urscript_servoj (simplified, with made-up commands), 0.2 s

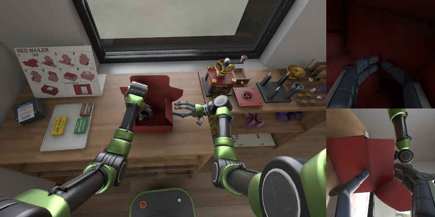R joints 17 11 77 54 -96 -99, 536 -124 108, 10 99 8, -5 -7 100, 57, tips 0 -35 146, 12 39 147, -12 38 147. L joints -18 21 79 -15 -106 -65, 574 34 20, 8 -39 -92, -15 91 -40, 6, tips 0 10 143, 12 -13 147, -12 -13 147. Torso joints 627. Base. Camera 99 -10 819, 54 -5 -84, -10 -99 0
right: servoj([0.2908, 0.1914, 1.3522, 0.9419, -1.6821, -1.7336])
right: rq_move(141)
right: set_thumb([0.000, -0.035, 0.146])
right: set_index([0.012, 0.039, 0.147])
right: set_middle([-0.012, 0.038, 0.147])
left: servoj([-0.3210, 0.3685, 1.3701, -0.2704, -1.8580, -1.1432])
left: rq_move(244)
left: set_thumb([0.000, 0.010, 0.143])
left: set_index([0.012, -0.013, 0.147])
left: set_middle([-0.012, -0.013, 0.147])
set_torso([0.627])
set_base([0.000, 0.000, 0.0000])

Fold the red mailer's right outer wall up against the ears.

right: servoj([0.2507, 0.1449, 1.4945, 0.7992, -1.6709, -1.6405])
right: rq_move(118)
right: set_thumb([0.000, -0.046, 0.145])
right: set_index([0.012, 0.043, 0.146])
right: set_middle([-0.012, 0.043, 0.146])
left: servoj([-0.3203, 0.3617, 1.3362, -0.2695, -1.8304, -1.1365])
left: rq_move(168)
left: set_thumb([0.000, 0.047, 0.150])
set_torso([0.625])
set_base([0.000, 0.000, -0.0001])
